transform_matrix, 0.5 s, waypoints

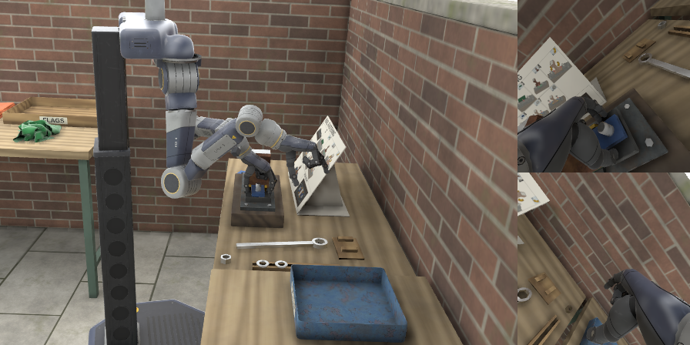R 423 -438 290, 34 -23 -91, 94 4 34, 53, tips 15 0 124, 15 93 126, 6 43 74, -10 41 66, -21 39 60. L 372 -75 100, 0 2 -100, -98 21 0, 60, tips 15 -10 124, 23 -86 125, 6 -83 125, -10 -41 64, -21 -38 58. Base. Camera -83 -1739 820, 25 90 -36, 97 -25 5
right matrix: 0.039 0.940 0.339 0.423 0.973 0.041 -0.226 -0.438 -0.226 0.339 -0.913 0.290; gripper: 0.053; thumb: 0.015 0.000 0.124; index: 0.015 0.093 0.126; middle: 0.006 0.043 0.074; ring: -0.010 0.041 0.066; little: -0.021 0.039 0.060
left matrix: -0.206 -0.979 0.001 0.372 -0.978 0.206 0.022 -0.075 -0.021 0.004 -1.000 0.100; gripper: 0.060; thumb: 0.015 -0.010 0.124; index: 0.023 -0.086 0.125; middle: 0.006 -0.083 0.125; ring: -0.010 -0.041 0.064; little: -0.021 -0.038 0.058
base: 0.000 0.000 0.000

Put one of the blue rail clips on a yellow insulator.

right matrix: 0.038 0.940 0.340 0.423 0.973 0.042 -0.227 -0.438 -0.227 0.339 -0.913 0.290; index: 0.015 0.092 0.125
left matrix: -0.206 -0.979 -0.001 0.372 -0.978 0.206 0.022 -0.074 -0.021 0.005 -1.000 0.112; index: 0.024 -0.084 0.125; middle: 0.006 -0.086 0.125; ring: -0.010 -0.041 0.066; little: -0.021 -0.039 0.059
